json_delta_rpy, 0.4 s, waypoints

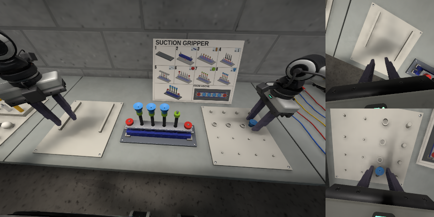R 477 -371 21, 0 0 -100, 100 -1 0, 48. L 396 377 99, 0 0 -100, 57 -82 0, 38. Base. Head 3 47. Camera 149 5 446, 68 4 -74, 6 -100 0

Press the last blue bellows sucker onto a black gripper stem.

{"right": {"position": {"x": 0.1, "y": 0.1, "z": -1.0}, "rotation": {"roll": 0.0, "pitch": -0.1, "yaw": 0.0}, "grip": 0.06}, "left": {"position": {"x": 0.0, "y": 0.0, "z": 0.3}}}
